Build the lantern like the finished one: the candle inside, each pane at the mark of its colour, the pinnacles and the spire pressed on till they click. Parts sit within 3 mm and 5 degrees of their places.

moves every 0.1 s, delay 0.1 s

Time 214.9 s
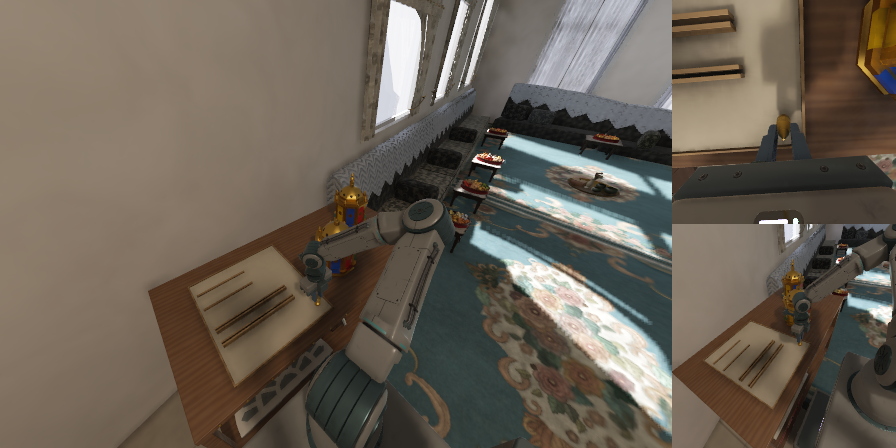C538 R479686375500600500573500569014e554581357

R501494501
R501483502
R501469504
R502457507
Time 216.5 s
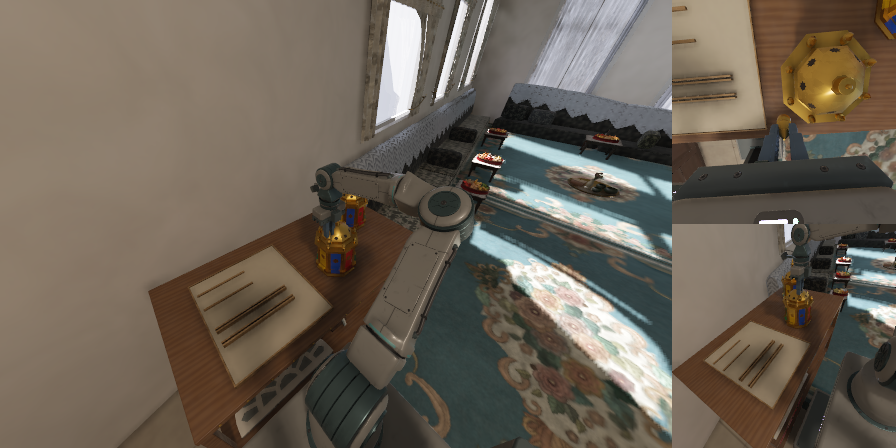C538 R490632408497600500573502569013e556568347

R514470543
R514472541
R511479533
R507489522
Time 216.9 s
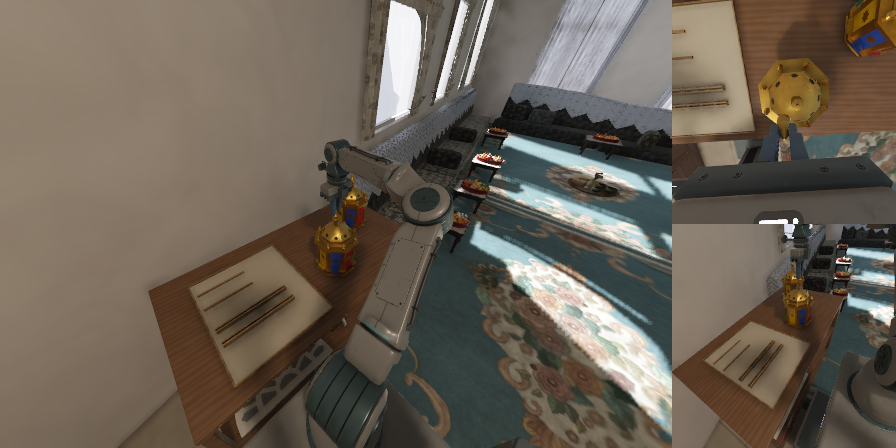C538 R495620424497600500572502569013e548569354

R504496512
R503499506
hold
hold
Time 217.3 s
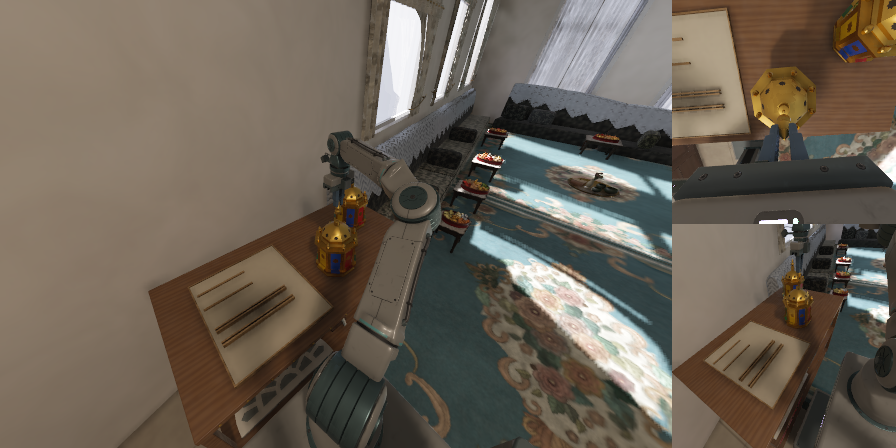C538 R497616430498600501573501569013e544570356

hold
R499509503
R498517504
R498519504
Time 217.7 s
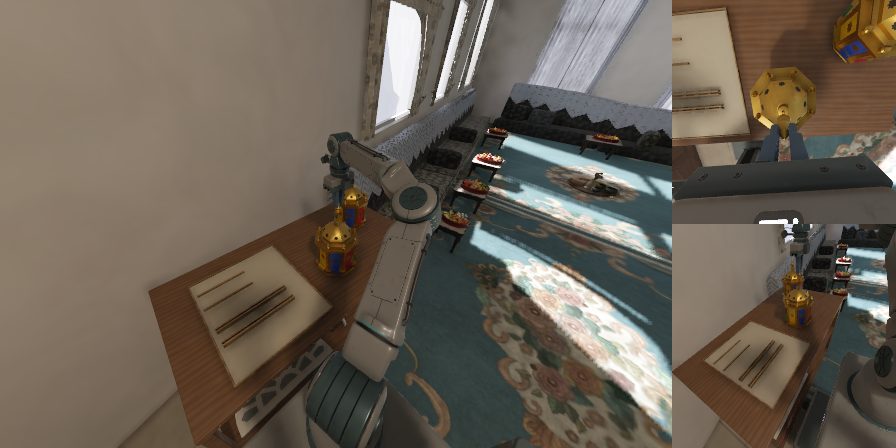C538 R497618430498600501573501569013e545571357

R499515503e502498498
R500512502
R501511502
R501512502
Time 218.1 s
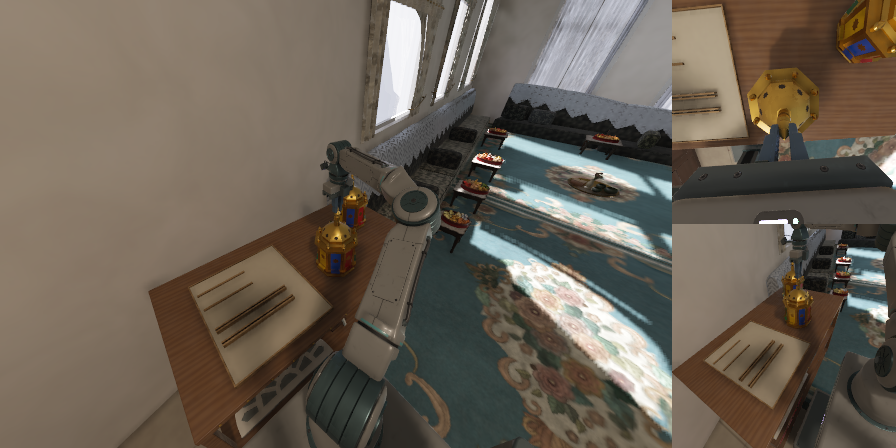C538 R496625431498600501573501569013e546574358

R500513501
R501515502
R501517502
R502518502
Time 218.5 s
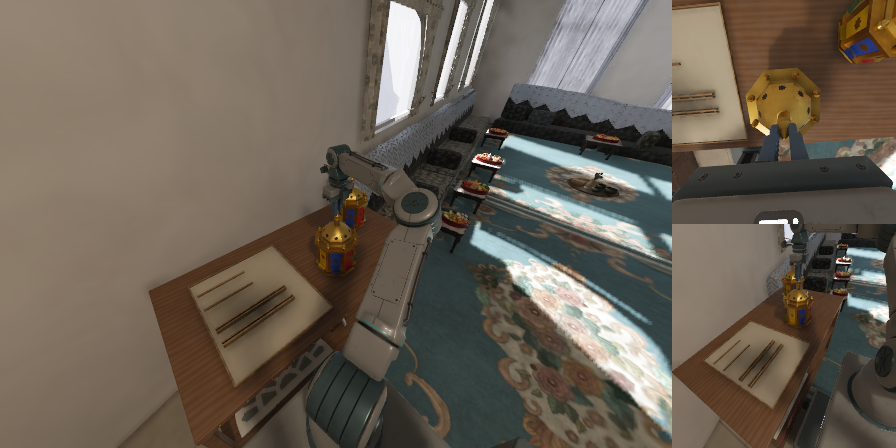C538 R496627431497600502573500569013e547575359

hold
R502518502
hold
R502516502
R502509502
R502502502
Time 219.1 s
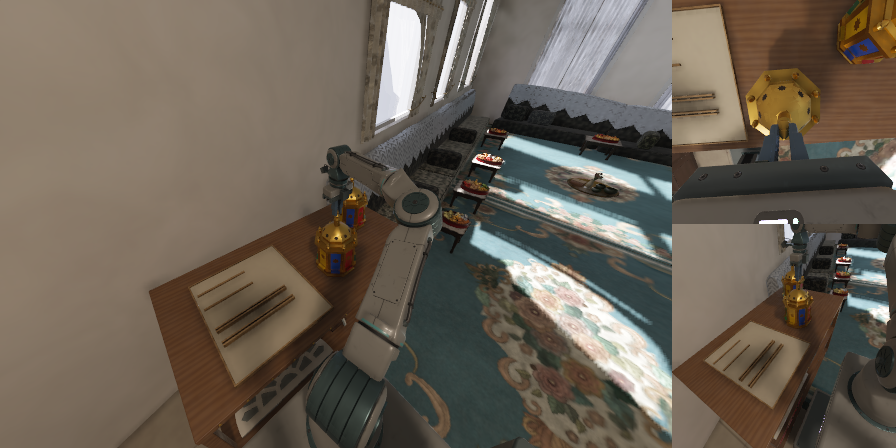C538 R496627431497600502573501569013e547575359

R502500502
hold
R501500502
hold
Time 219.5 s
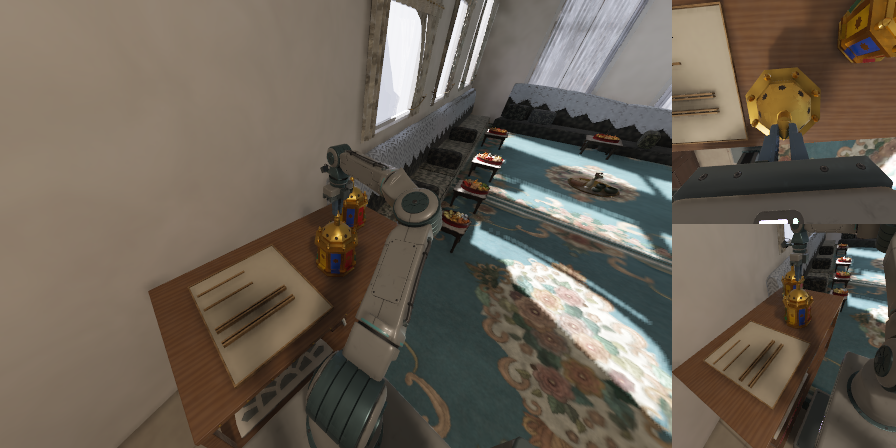C538 R497627431497600501573501569013e547575358

hold
hold
R501499502
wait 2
R500499502
hold
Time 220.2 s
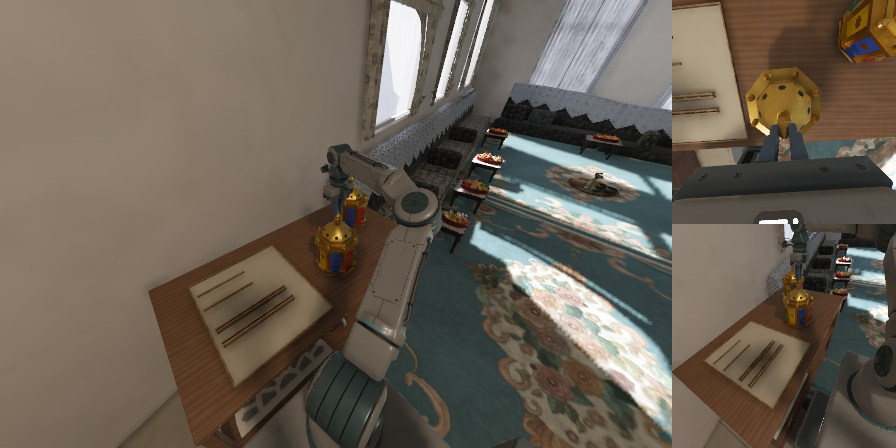C538 R497627431497600501573501569013e547575358

hold
hold
R501502501
R501503501
hold
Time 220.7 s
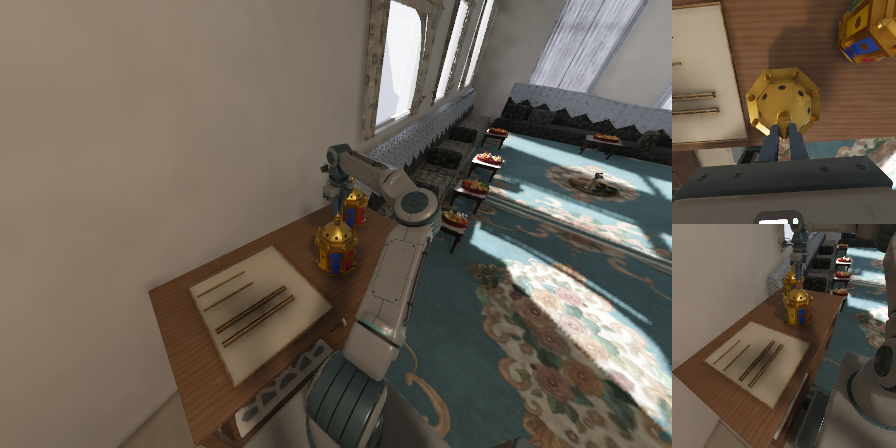C538 R497627431498600501573501569013e547575358

hold
R501501502500501500540
R501501502500501500540
R501501502499500500540
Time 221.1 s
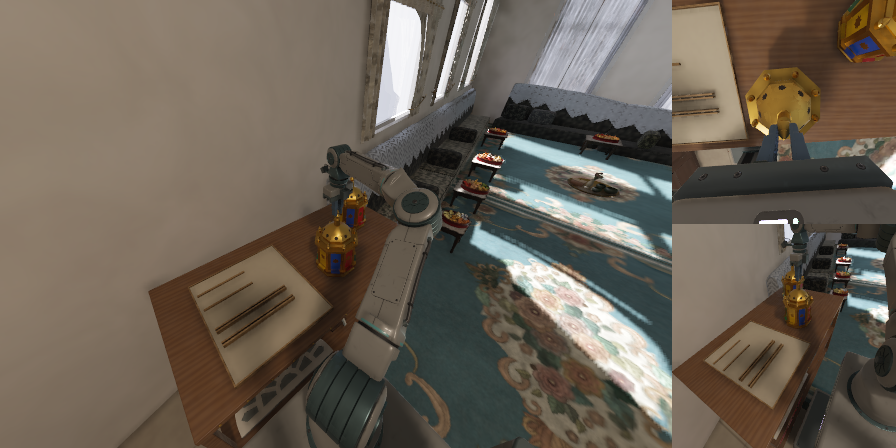C538 R497627431498600501573501568047e547575358

R500501502499499500523
hold
hold
hold
hold
